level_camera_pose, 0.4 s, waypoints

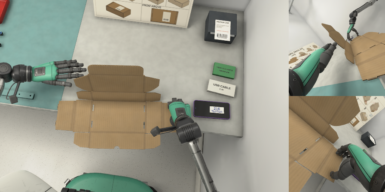R 135 1012 283, 0 100 1, -8 -1 100, 67, tips 12 7 124, 21 89 126, 4 90 125, -13 90 122, -28 90 109. L -272 976 409, 57 82 4, -81 57 -11, 30, tips 55 -104 75, 27 -144 97, 4 -154 101, -18 -145 97, -40 -121 88. Base. Camera 1829, 2 94 34, 100 -3 0
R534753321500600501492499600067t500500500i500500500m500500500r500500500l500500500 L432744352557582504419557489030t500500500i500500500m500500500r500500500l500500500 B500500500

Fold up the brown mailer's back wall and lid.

R534757320501600500491500600064t498502501i501501499m501501501l500501499 L420746341551585510417552478029t500500499i500501501l499498497
